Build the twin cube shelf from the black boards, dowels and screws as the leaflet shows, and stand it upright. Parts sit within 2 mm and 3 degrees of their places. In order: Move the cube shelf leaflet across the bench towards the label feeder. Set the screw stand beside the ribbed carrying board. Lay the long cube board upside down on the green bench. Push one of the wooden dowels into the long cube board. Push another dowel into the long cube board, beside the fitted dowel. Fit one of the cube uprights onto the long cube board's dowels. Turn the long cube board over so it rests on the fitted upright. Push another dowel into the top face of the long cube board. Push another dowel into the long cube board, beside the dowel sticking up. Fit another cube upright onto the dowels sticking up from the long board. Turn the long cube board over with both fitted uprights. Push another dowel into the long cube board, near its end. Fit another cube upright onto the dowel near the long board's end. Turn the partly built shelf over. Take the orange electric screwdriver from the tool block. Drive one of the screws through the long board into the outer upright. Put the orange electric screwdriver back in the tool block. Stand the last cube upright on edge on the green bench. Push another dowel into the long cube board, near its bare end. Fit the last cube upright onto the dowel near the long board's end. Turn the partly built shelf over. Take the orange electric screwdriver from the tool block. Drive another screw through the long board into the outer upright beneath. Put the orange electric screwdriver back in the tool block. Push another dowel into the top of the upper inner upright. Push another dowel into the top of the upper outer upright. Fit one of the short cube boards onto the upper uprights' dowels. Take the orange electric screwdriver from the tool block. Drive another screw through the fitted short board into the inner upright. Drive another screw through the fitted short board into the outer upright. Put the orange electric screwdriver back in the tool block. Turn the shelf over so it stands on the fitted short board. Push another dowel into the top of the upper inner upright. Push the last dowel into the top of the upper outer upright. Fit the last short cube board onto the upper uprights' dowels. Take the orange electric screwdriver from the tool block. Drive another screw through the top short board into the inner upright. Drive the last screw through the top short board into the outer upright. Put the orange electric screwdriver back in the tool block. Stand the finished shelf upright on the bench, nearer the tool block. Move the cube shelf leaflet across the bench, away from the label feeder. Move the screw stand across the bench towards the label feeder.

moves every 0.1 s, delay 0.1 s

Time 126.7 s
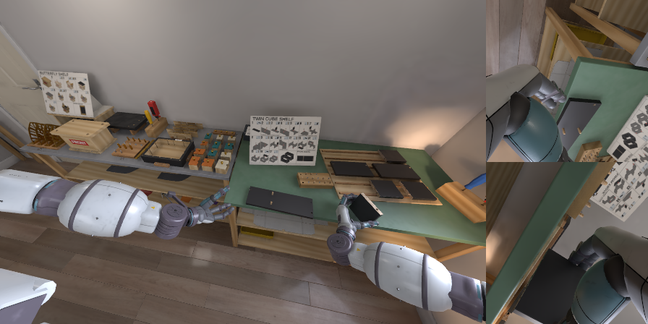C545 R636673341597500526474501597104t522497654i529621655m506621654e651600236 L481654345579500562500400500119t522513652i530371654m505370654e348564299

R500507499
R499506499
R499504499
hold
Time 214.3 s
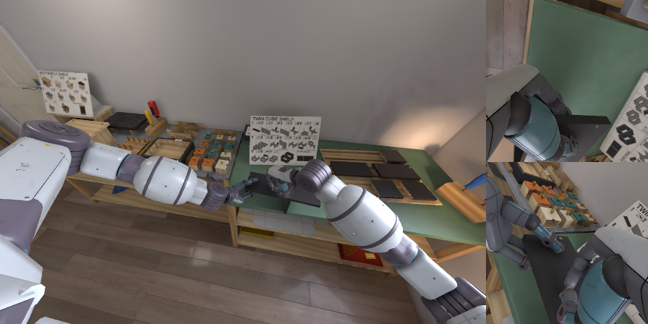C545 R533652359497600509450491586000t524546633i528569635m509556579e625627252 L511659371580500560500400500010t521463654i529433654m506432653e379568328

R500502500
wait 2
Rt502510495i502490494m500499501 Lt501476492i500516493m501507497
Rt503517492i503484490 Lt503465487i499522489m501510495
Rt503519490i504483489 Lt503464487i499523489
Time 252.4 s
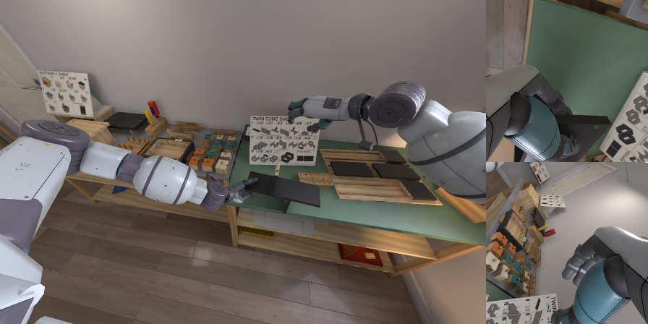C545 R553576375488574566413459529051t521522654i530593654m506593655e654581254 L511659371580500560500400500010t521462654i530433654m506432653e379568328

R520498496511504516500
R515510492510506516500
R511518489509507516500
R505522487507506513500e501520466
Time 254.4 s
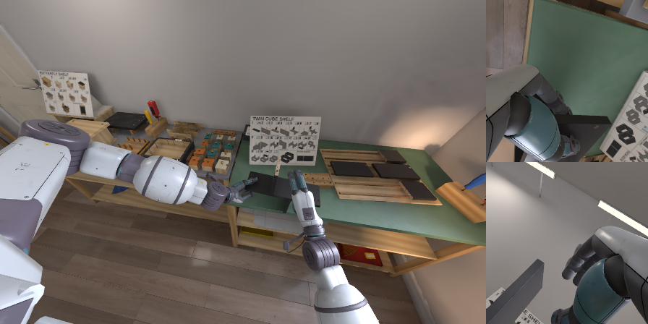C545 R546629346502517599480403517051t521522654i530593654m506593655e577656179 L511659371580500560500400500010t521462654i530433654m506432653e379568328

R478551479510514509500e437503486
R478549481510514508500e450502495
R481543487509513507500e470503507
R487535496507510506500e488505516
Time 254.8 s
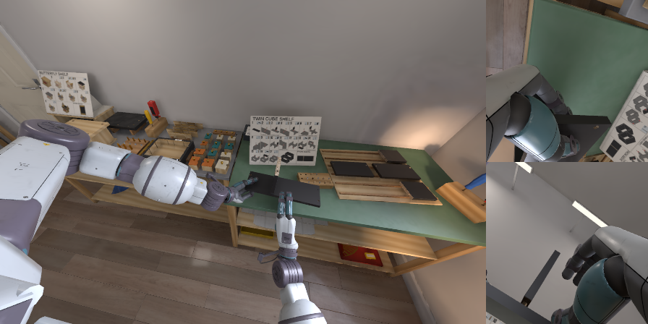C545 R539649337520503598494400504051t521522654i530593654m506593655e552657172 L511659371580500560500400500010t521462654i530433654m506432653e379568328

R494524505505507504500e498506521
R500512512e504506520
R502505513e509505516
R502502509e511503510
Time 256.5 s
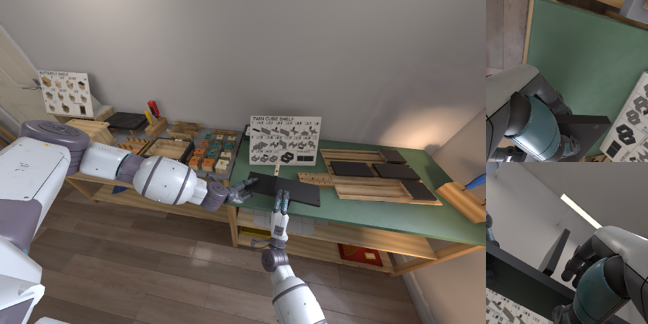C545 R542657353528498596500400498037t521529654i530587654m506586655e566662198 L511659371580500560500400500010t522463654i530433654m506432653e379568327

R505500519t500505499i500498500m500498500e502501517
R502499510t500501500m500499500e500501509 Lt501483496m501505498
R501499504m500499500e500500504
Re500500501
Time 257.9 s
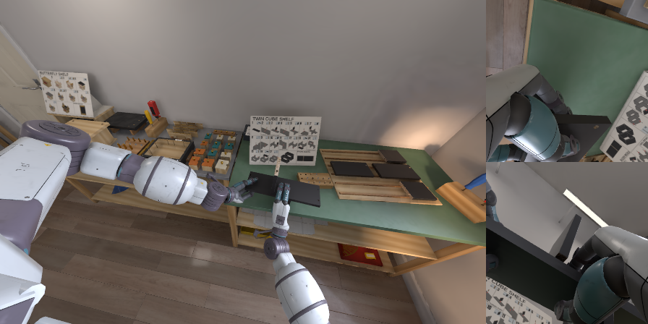C545 R544657360528498596500400498024t521536653i530581654m506579655e567662203 L511659371580500560500400500010t522462654i530433654m507432654e379568328

Rt500504500i500496500m500495500
Rt500504500i500496500m500495500
Rt500505500i500496500m500495500
Rt500499500i500496501m500500499
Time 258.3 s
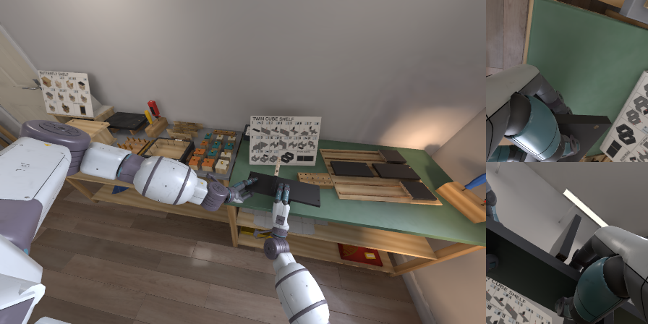C545 R544657360528498596500400498015t521540653i530576654m506574655e567662203 L511659371580500560500400500010t522462654i530433654m507432654e379568328

Ri500496500m500500499
Ri500495500
Rt500503499i500498499
Rt501516496i500491497m500495498
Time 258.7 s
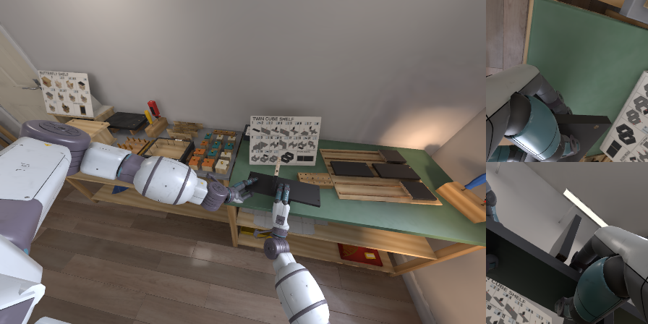C545 R544657360528498596500400498014t521539654i530572655m506574654e567662203 L511659371580500560500400500010t522462654i530432654m507432654e379568328

Rt503528490i500483493m500491496
Rt504535486i499477490m501488495
Ri499477490
hold
Rm500489495
hold
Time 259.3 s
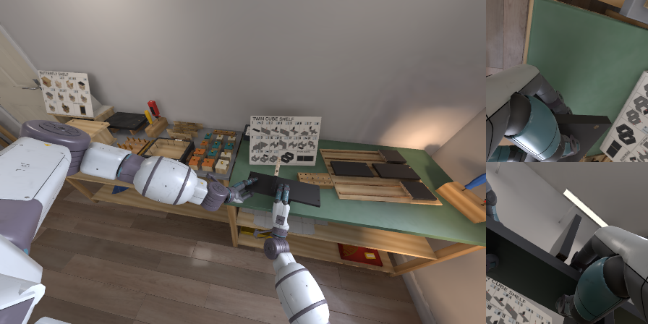C545 R544657360528498596500400498009t521543653i530571655m506572654e567662203 L511659371580500560500400500011t522463655i530432654m507432654e379568328

hold
Lt501492498i499506498m500503499
Lt501500500i500501500m500501500
Lt500501500i500499500m500499500
hold
Lt500500499i500499500m500499500
Lt500501500i500499500m500498500
Lt500504500i500495500m500494500
Lt500505499i500487499m500489500
Lt500506499i500485500m500488501
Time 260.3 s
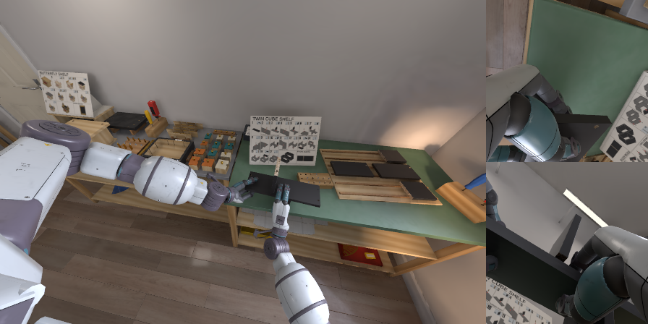C545 R544657360528498596500400498009t521543653i530571655m506572654e567662203 L511659371580500560500400500019t522466654i530428655m507427654e379568328

Lt500507499i500486500m499488501
Lt500508499i500489500m499489500
Lt500508500i500491500m500490500
Lt500504500m500493500
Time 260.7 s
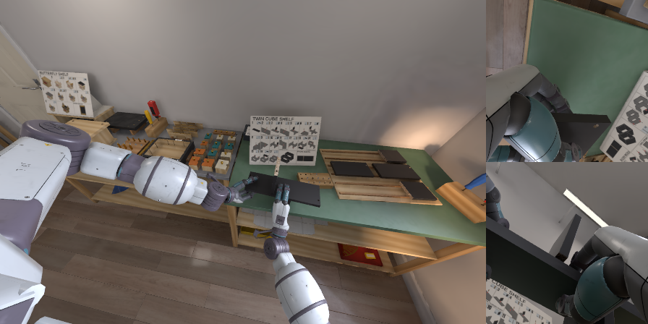C545 R544657360528498596500400498009t521543653i530571655m506572654e567662203 L511659371580500560500400500040t522473653i530412654m506414655e379568328

hold
hold
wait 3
L498500499
L495500497
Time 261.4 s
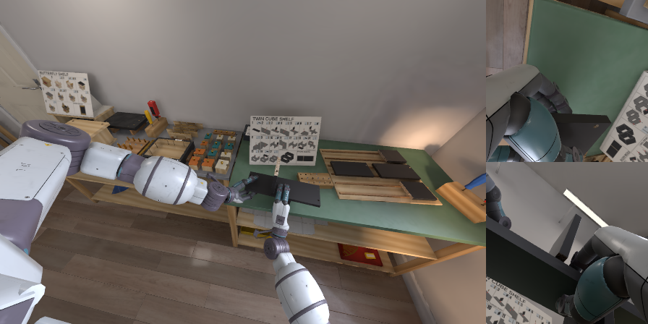C545 R544657360528498596500400498009t521543653i530571655m506572654e567662203 L511659371580500560500400500050t521478653i530407654m506407655e379568328

L490500492
L483500487
L476500481
L470499477
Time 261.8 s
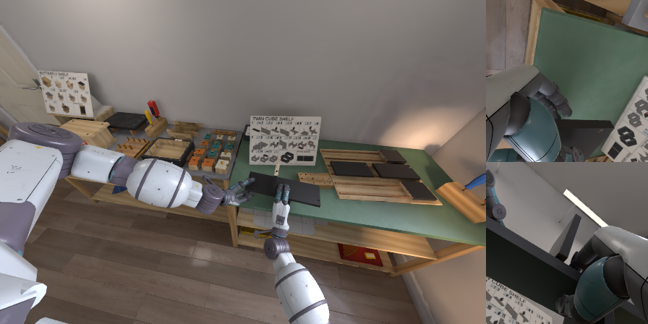C545 R544657360528498596500400498009t521543653i530571655m506572654e567662203 L506659367580501560500400500050t521478653i530407654m506407655e375568325

R500499500 L465499473
R500497500 L461500471
R500492500 L460501470
R500487500500501498500 L463500471e466496464
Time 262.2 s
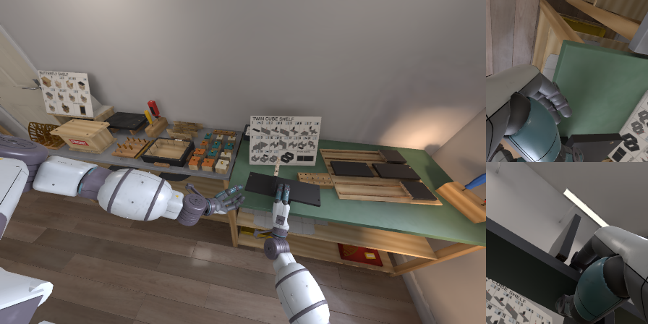C545 R544657360528498596500400498009t521542653i530571654m506572654e567662203 L491659356580501560501400501050t521478653i530407654m506407655e362567313

R500483499499501495500 L470500475e473496470
R500481499497500491500 L479500483e481497478
R500482500496499487500 L488501491e489499486
R500483500496499484500 L495499497e495499493
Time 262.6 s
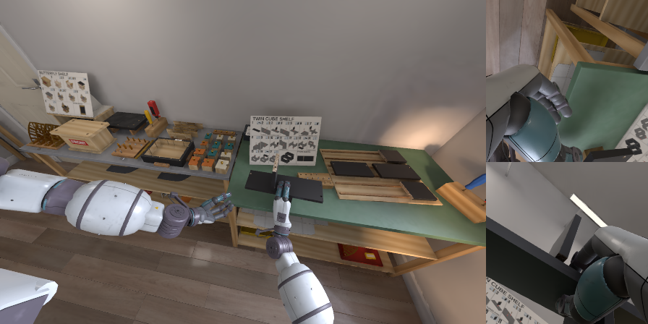C545 R544650360528499596491400501009t521542653i530571654m506572654e569662201 L480659347580501560500400500050t521477653i530407654m506407655e350566301

R501487500496500482500 Le499500498
R501489499495500481500
R500489500495499481500
R500490499495499482500
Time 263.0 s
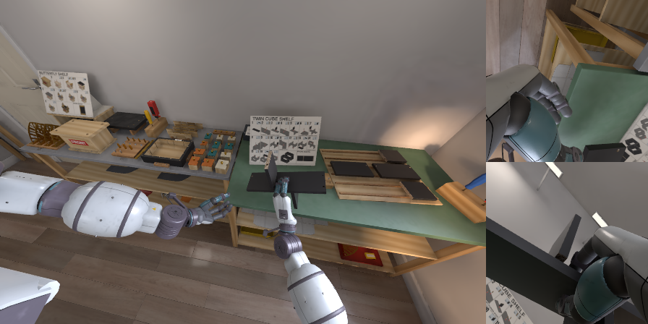C545 R544645360528498596466406508009t521542653i530571654m506572654e575660198 L479659346580500560500400500050t521477653i530407654m506407655e349566299

R500492499495499482500
R501492499495499482500
R501494500495499481500
R501495500495500481500
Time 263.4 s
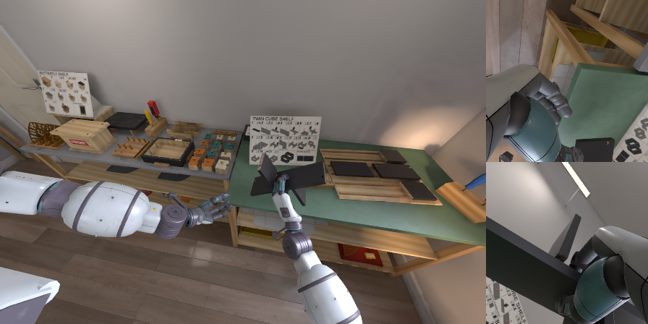C545 R544642360527499596443419515009t522542653i530571654m506572654e582658196 L479659346580500560500400500050t521477653i530407654m506407655e349566299

R500495500495500482500
R500496499495499482500
R500496499495499482500
R500497499495499482500
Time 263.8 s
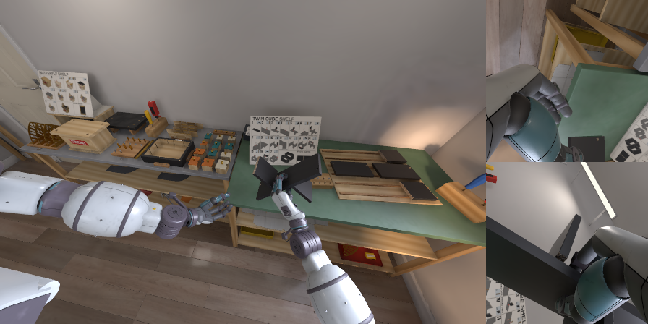C545 R544641360526499596424438520009t522542653i530571654m506572654e588656194 L479659346580500560500400500050t521477653i530407654m506407655e349566299

R500498500495500482500
R501498500495500482500
R500498500495499482500
R500498500495499482500
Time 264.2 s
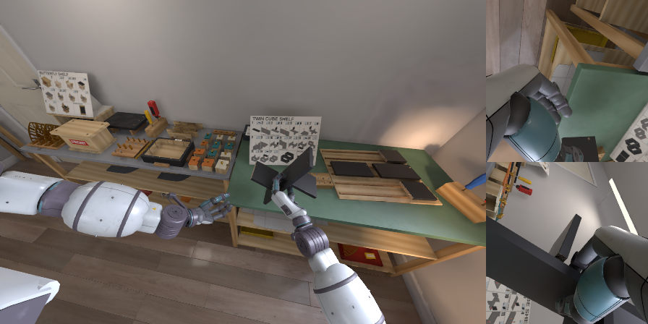C545 R544640360526499597411462524009t522542653i530571654m506572654e592654194 L479659346580500560500400500050t521477653i530407654m506407655e349566299

R500498500495499482500
R501498500495500482500
R501498500495500481500e508497505
R500499500495500482500
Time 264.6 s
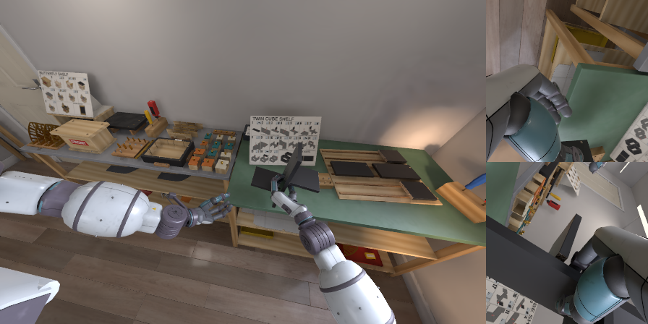C545 R544640360525499597404488525009t522542653i530571654m506572654e597652196 L479659346580500560500400500050t521477653i530407654m506407655e349566299

R499498500495499482500
R499499500495499482500
R500498500495500482500
R500498500495500482500
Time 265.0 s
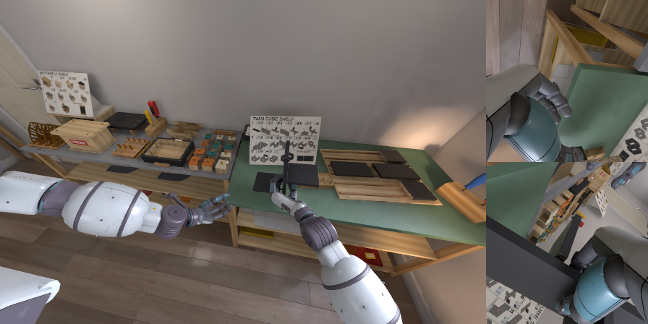C545 R543640361524499597404516524009t522542653i530571654m506572654e601651200 L479659347580500560500400500050t521477653i530407654m506407655e349566300

R500498500495500482500e507498514
R500498500495500482500
R500499500494500482500
R500498500495500481500
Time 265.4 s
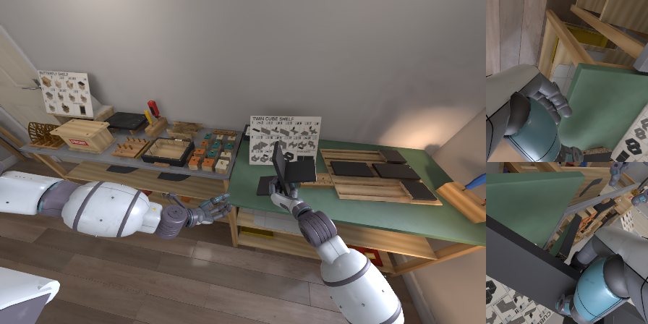C545 R544640360524500597413545522009t522543653i530571655m506572654e605649207 L479659346580500560500400500050t521477653i530407654m506407655e349566299

R500499500495500481500e505498518
R500501500495500482500
R500500500495500482500
R499500500495500482500
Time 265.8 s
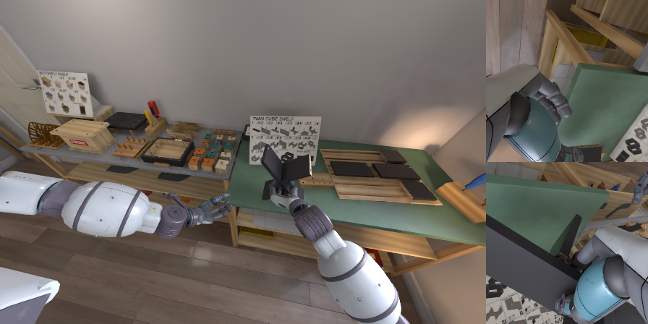C545 R544641360524500597426565518009t522543653i530571655m506572654e607649212 L479659346580500560500400500050t521477653i530407654m506407655e349566299

R500501500495500482500
R500502500495500482500e498500519
R500503500495500482500
R499504500495500482500
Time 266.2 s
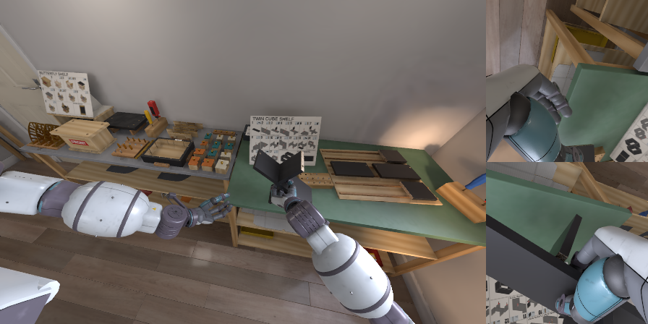C545 R544642360524501597446583513009t522543653i530571655m506572654e608648220 L479659346580500560500400500050t521477653i530407654m506407655e349566299

R499504500495500481500t502533486m501488494
R499505500495500481500
R499506500495500482500
R499506501495500482500
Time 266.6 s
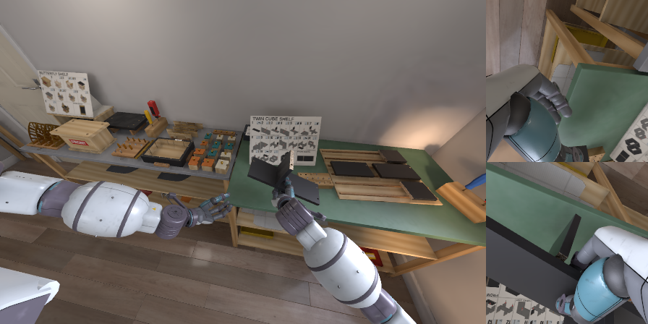C545 R544645360523501597473596505009t521543653i530572655m506573654e607647229 L479659346580500560500400500050t521477653i530407654m506407655e349566299

R499506500496500483500e492502514
R500506500496500484500
R500506500497501487500
R500502501498501491500
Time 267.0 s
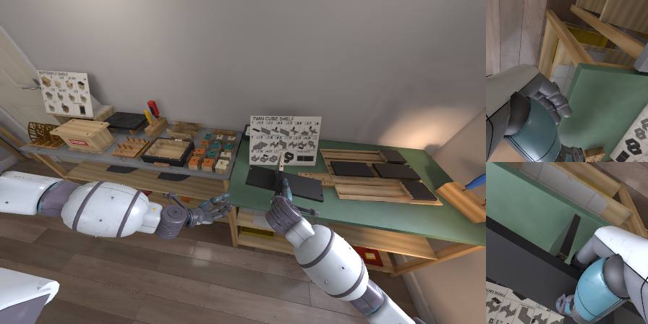C545 R544647360523501597493600500009t521543653i530572655m506573654e605647233 L479659346580501560500400500050t521477653i530407654m506407655e349566299

R499501500499500496500
hold
hold
R500499499
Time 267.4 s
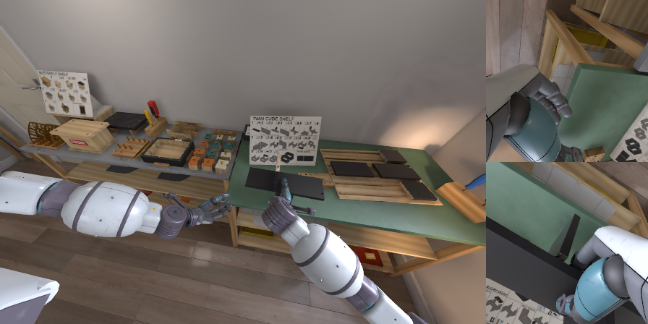C545 R543648361523501597499600499009t521543653i530572655m506573654e604647236 L479659346580500560500400500050t521477653i530407654m506407655e349566299

hold
hold
hold
R500501500
R500503499
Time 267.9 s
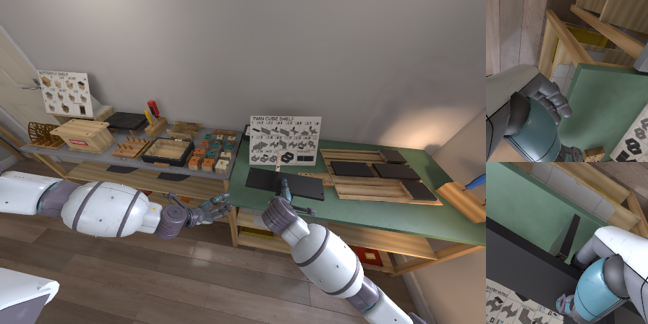C545 R543648361523501597499600499009t521543653i530572655m506573654e604647235 L479659346580500560500400500050t521477653i530407654m506407655e349566299

R499507499499501500500
R499509499t504532487
R499510500499500500500
R500509499
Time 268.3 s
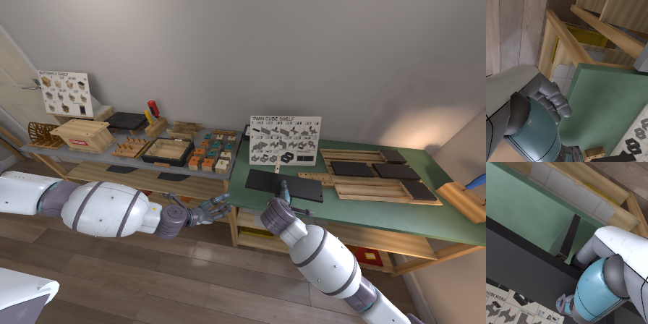C545 R543652360524503597499600498009t521543653i530572655m506573654e604648235 L479659346580500560500400500050t521477653i530407654m506407655e349566299

R500507499
R500507499
R500505500
R500503500
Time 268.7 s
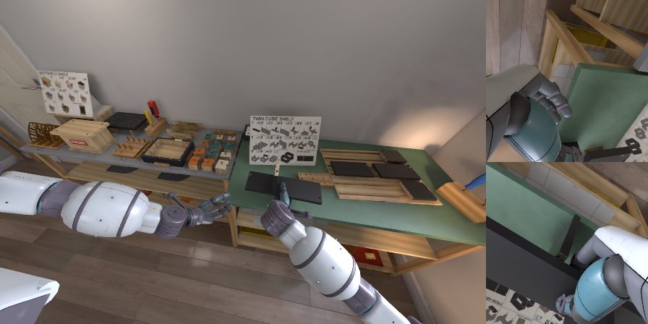C545 R543655360524503597499600498009t521543653i530571655m506573654e604648234 L479659346580500560500400500050t521477653i530407654m506407655e349566299

hold
R500501500
hold
hold
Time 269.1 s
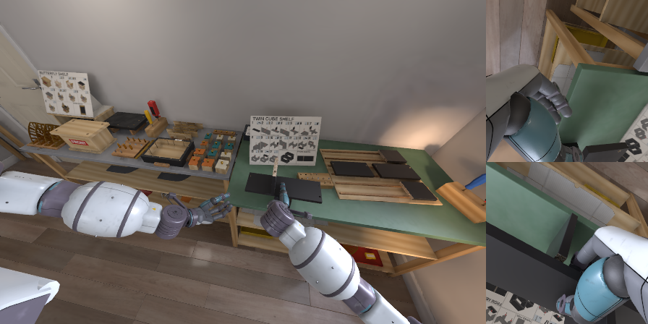C545 R543656361524503597499600498009t520543653i530571654m506573654e604648234 L479659346580500560500400500050t521477653i530407654m506407655e349566299

hold
L505500504500500499500t500495500i500503500m500504500
L512500508t500494500i500505500m500505500
L522500515500500497500m500505500
L530500522500499496500t500499500i499500500m500501500
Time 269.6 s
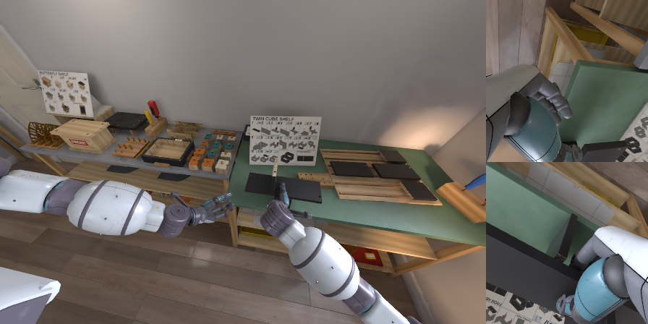C545 R543655361524502597499600498009t520543653i530571654m506573654e604648234 L482659348580499560499400500042t522473653i530410654m506411655e351567301

L536501526500499496500t500495499i499502499m500501499
L538500528499499497500t500499500i500501500m500501500
Rt506533486m500486493 L536499527t500498500
L533498525500500499500t500495499i500504500m500503500e531500529
